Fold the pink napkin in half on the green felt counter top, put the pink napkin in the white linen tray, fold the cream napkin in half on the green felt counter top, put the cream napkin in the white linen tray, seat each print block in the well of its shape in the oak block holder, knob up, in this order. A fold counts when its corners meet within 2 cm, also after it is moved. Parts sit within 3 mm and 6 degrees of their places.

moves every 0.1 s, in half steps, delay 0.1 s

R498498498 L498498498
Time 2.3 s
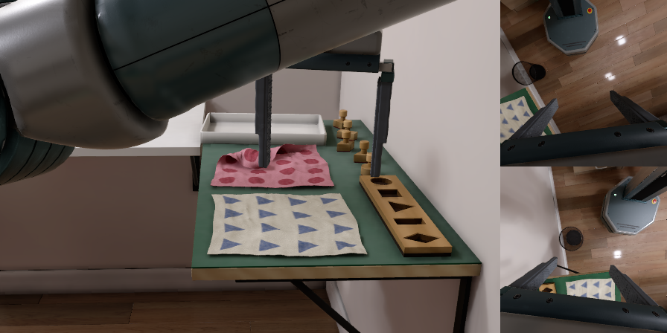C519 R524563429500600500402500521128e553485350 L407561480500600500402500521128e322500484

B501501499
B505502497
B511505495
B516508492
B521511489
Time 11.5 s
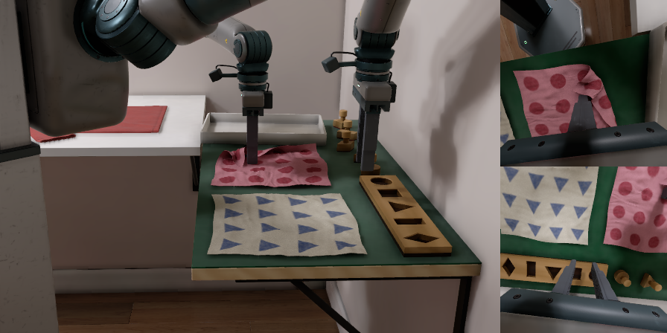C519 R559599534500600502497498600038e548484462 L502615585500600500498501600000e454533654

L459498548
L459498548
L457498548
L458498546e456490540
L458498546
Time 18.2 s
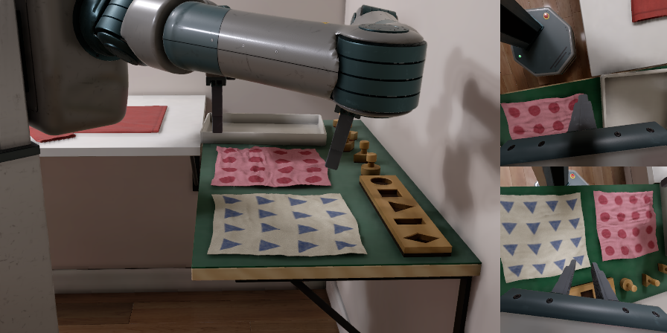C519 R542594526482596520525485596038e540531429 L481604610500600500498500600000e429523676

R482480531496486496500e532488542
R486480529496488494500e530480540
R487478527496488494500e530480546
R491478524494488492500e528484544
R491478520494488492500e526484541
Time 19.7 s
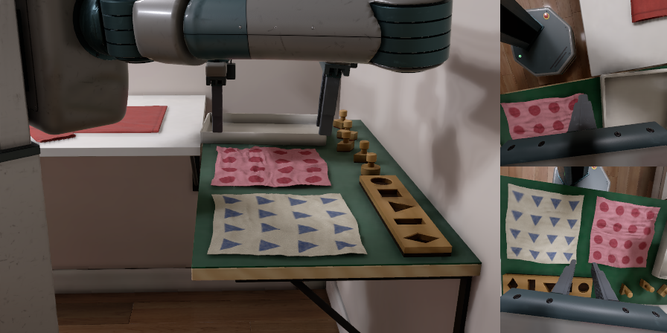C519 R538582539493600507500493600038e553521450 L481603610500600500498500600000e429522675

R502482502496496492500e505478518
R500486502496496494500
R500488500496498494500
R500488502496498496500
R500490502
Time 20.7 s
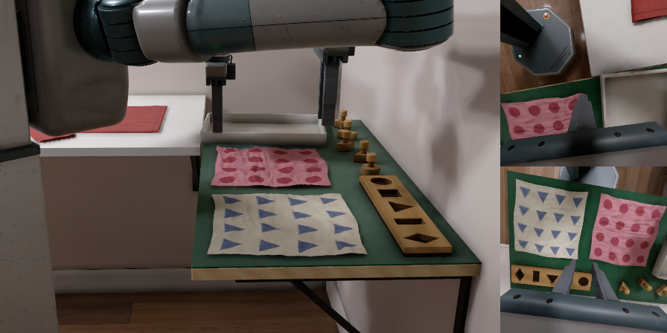C519 R539578539499600502496498600038e554515455 L481604610500600500498500600000e429523675

R496508504 L499476488500500500538
R495518510 L501454472
R495532514 L505444436502500500500
R495540516 L509452404
R495550518500502498500 L512470380
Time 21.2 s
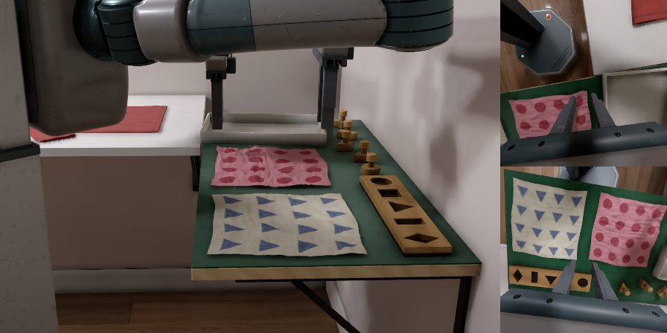C519 R539581540499600502496498600038e555516456 L482598606500600500498500600038e432519673

R495554522 L515486371e601484415
R493558524 L515494367502500500500e601492409
R493560524 L513500367e597498403
R493558524 L511508366e591510399
R495556522 L511518368e586512390
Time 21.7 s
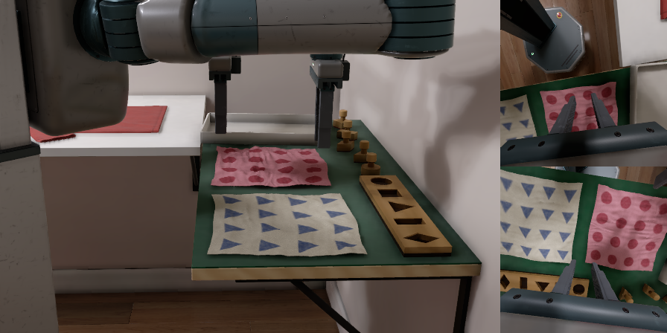C519 R539592545500600502497498600038e557519462 L485595580500600502498498600038e452516656

R495550520 L511532374e576524396
R495544518 L510544384
R495534514 L509548404
R495526512500502500500 L506544428500502498500
R496516508 L502530458
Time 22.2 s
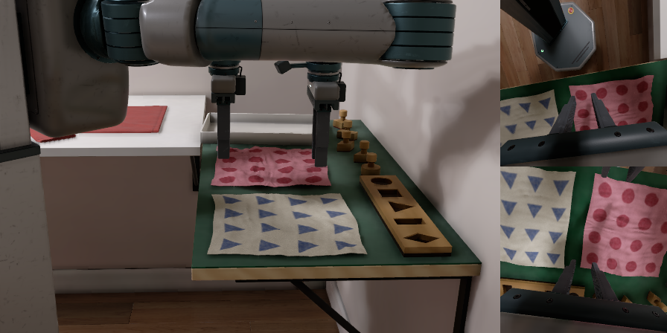C519 R538603548500600502497498600038e559524467 L488602554499600502498498600038e468521634

L501514480
hold
hold
hold
R498518500502500500500e500504500 L496518498500498500500
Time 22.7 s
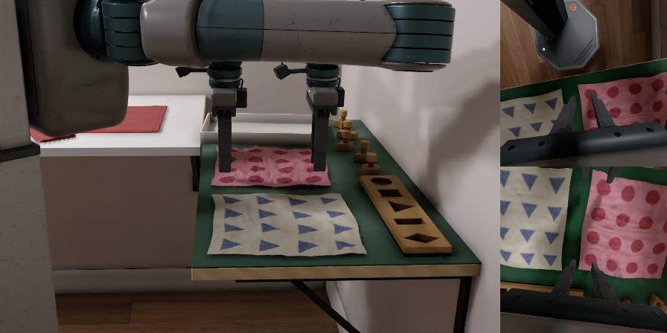C519 R538605549500600501498499600038e559525468 L489606549500600502499498600038e471523629

R498538502 L496538498
R498550502 L496550498
R498548502 L498548498498498500500
R498536500 L498538500
R498526500 L498526500
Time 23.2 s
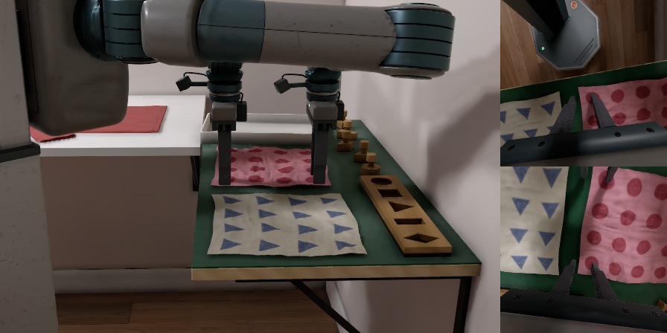C519 R538613550500600502498498600038e560528469 L489613548500600502497498600038e471528628

R498514500 L498514500
L498506500
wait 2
R498502500
R498504500
hold
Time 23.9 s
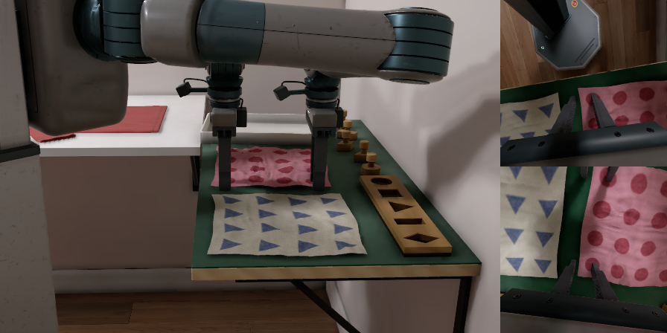C519 R538616550500600502498498600038e560530469 L488616548500600502497498600038e471530628

hold
R498504504502498500495 L498504504500500500495
R498502508 L498504508
R497502510502500500495 L498504508500500500495
R499502514 L497504512
R499502516502500498495 L497504512500500500495
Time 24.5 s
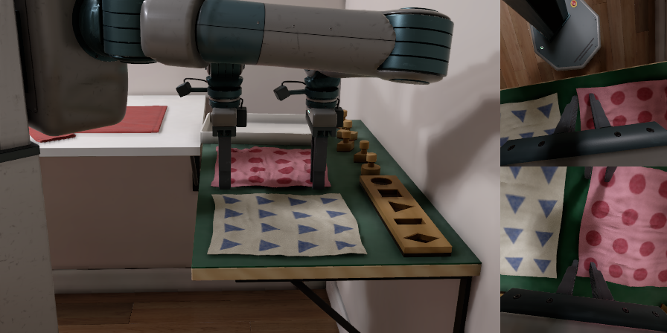C519 R538616550500600502498497600029e560530469 L488616549500600502497498600028e471530628

R499502516 L497504516
R497502514502500500495 L497504514500500500495
R497502514502500500500 L497504516
R497502514502500500495 L497504514502500500495
R497502512 L497504516
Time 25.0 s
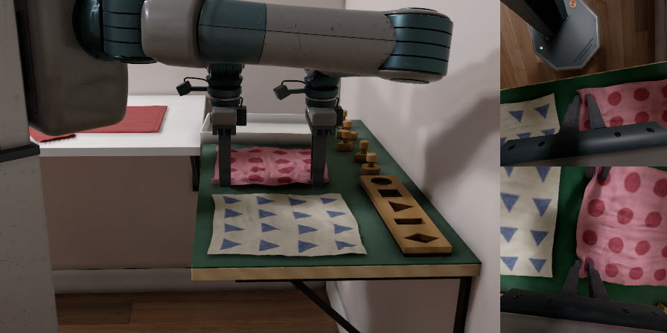C519 R538616553500600503498497600013e560530471 L488616552500600502497498600012e470529630

R497502510500500500496 L497504512502500500497
hold
R498502502500500500497 L498504504500500500497
hold
R498502500500500500497 L498504502500500500497
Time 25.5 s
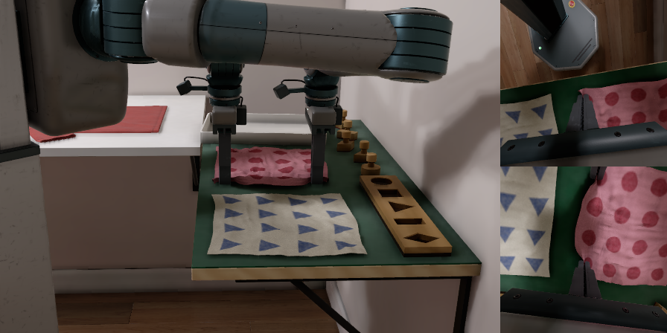C519 R538616554500600504498496600002e561530473 L488616553500600503497497600002e470529631

hold
hold
R496482502500500500505 L498484504502500500505
R496452504 L498454508
R496418508e500458500 L498418508e498474506
R496392506 L496392508e491434514
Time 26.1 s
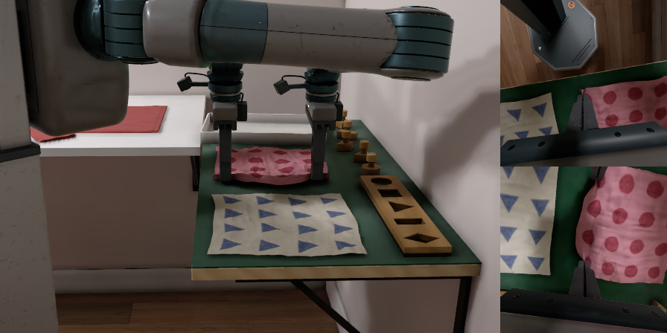C519 R538612555500600504498496600002e561529473 L489612554500600503497497600002e470528632

R496378506 L496380506e489420513
R498374502 L498376506
R498374498 L498376498
R498376494 L498376494
R497376490 L498374492
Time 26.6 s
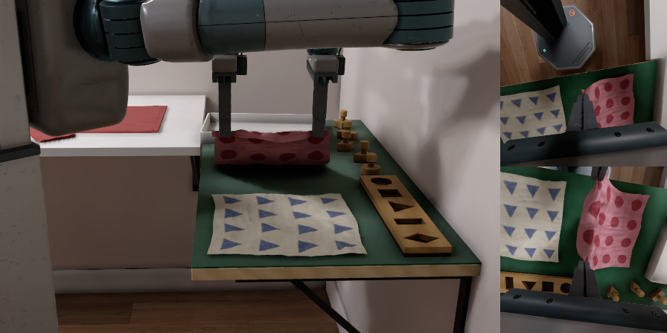C519 R538587555500600504498496600002e560518472 L488587554500600503497497600002e468512634

R497376486e491448487 L497374488
R497376482e489446487 L497376486
R497376480e487446487 L497378482
R495388480e489456489 L497390480
R497406482e488460493 L497406482
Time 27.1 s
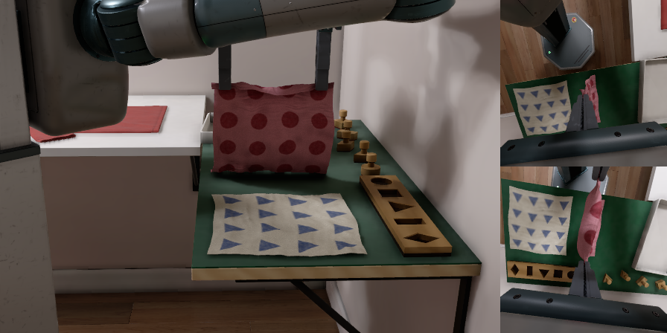C519 R538562552500600504498496600002e558507469 L489561552500600503497497600002e465497631

R496450500e498480508 L498450500
R497498524e505492526 L497500524
R495540548e514510547 L495540548
R497560562 L497562562
R497566566 L497568566
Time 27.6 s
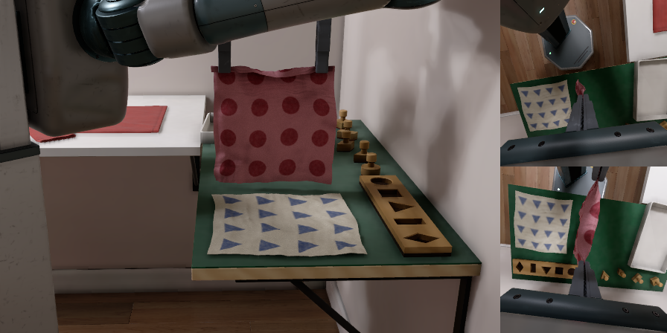C519 R538557555499600503498497600002e557502471 L488557554499600503497497600002e463492632

R497568566 L495570566
R497568566502500498500 L495568566
R494566568 L494566568
R494566570 L494566570
R494566572 L494566570e467544556
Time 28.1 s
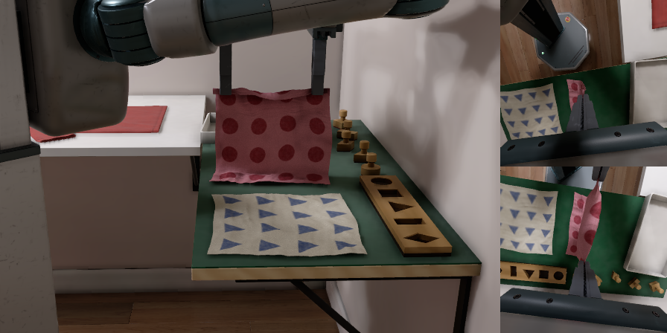C519 R537572569500600503497497600002e561507485 L488571568499600503497497600002e459503644

R496566570 L494568570
R496564570e504528570 L496566568
R497560564e503528564 L495562564
R495554560e501526560 L495556558
R496538542e500522544 L496540542
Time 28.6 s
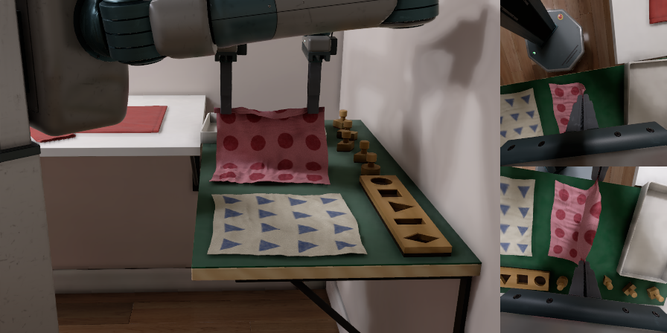C519 R537585584500600503497497600002e562513500 L488585583499600503497497600002e452512656

R495522524e499510528 L497522524
Re499504510
hold
hold
hold
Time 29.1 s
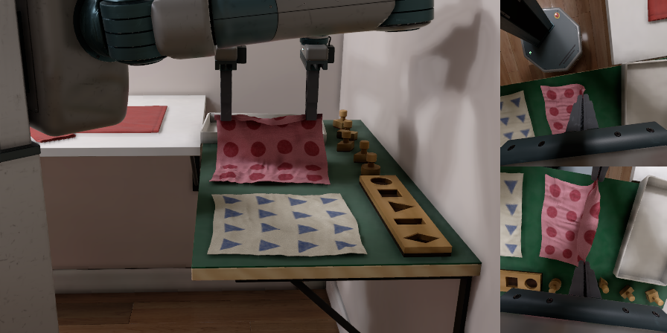C519 R537590588500600504497496600002e562515505 L488590587499600503497497600002e449516659

hold
R499506474 L497506474
R499514448 L497514448
R500528424 L498528424500502500500
R498538418 L500536416
R498548420 L500548420
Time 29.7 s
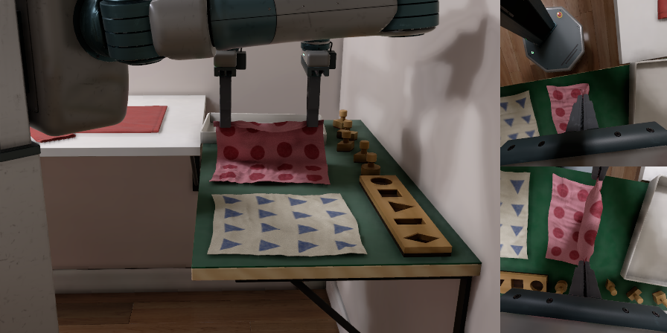C519 R537593580500600504497496600002e563516498 L488593579499600504497496600002e453517655

R498556424498502500500 L498556426
R498562428 L498562430
R498564432 L498562430
R499556436 L497556436
R499546442 L499544442
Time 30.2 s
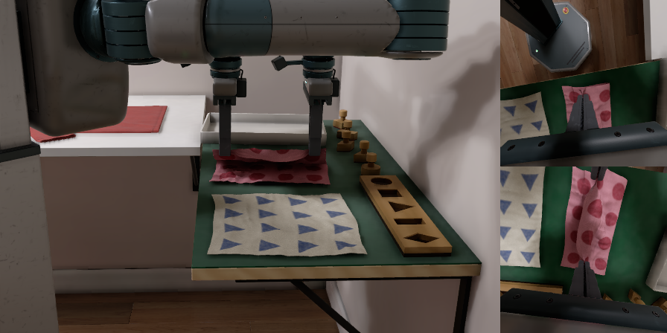C519 R537605564500600504498496600002e562524484 L488605563499600503498497600002e463526642

R499532450e493514452 L499534450
R498522458e494504460 L498522458
R497512472e493502474 L497514472
hold
hold
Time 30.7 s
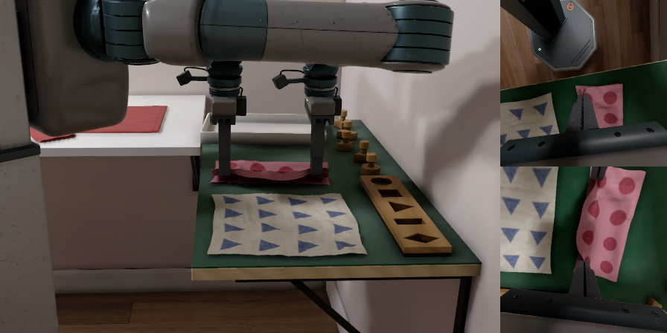C519 R538611555500600504498496600002e561527474 L488611554499600503498497600002e469531634

hold
L498498500
hold
R498498500500500500540 L498498498500500498540
R498498500500500500540 L498498500500500498540
R498498500500500500536 L496498500500500500540
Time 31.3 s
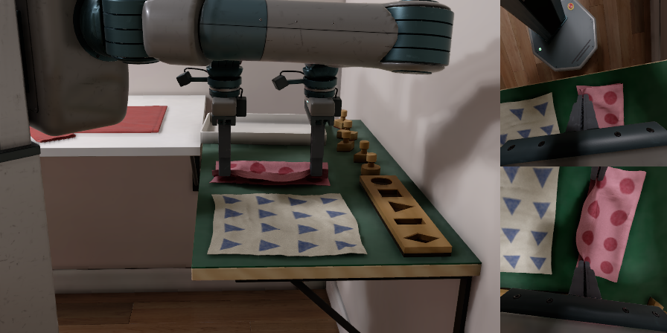C519 R537611554500600504498496600008e561527473 L488611554500600503498497600002e469532633

L496498502500500500540
L498498500500500500540
L498498500500500500518
hold
hold
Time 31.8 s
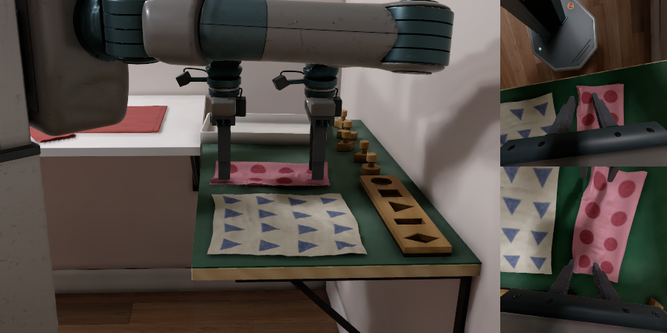C519 R537612554500600504498496600044e561527473 L488611554500600503498497600044e469532633

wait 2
R498482502 L498484502
R498454504 L498458506
R497444524 L499448526
R495456556498500500500 L497460558496500500500
R493480586494500500500 L497482586494500500500
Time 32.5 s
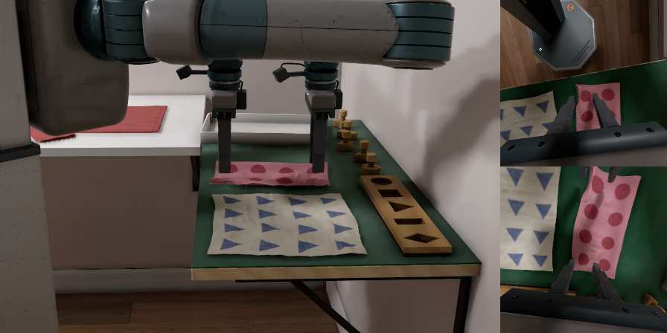C519 R538606555500600504498496600044e561525473 L488606555500600503498497600044e468528634

R492498606492500500500 L496502606492500500500
R493508604492500500500e507498627 L497510604494502500500
R491510592e502500608 L497512590494502500500
R495508566498500500500 L497508562
R496502536 L498502534
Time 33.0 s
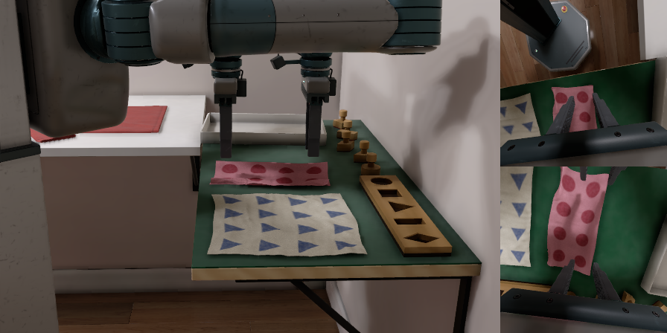C519 R537606575500600499498501600044e563523496 L488606574500600498498502600044e456529652

L497504514
hold
hold
hold
R497498476500500498460
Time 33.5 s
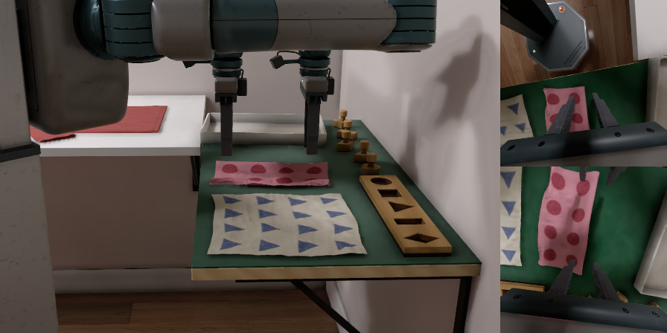C519 R537606579500600499498501600044e563523501 L488607578500600498498502600044e453529656

R501498446500500498460
R503498412502500500460
R504500392504500500500
R504512388
R503526400
